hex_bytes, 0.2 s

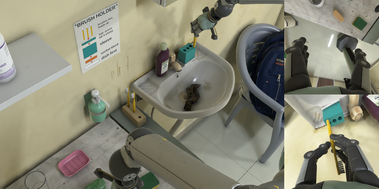R 279 960 1260, -29 84 45, -90 -8 -43, 7, tips 0 -10 145, 23 5 145, 0 14 148, -23 4 145. L -30 921 383, 0 100 0, 53 0 85, 126, tips 0 76 145, 23 -74 147, 0 -74 147, -23 -74 147. Base. Camera 1259, 1 75 66, 100 -1 0

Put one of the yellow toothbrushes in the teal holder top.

77E8008507A47DF836FFF800800800800800800800800800800800800800800800800800800000800800800800800800800800800800800800800800800
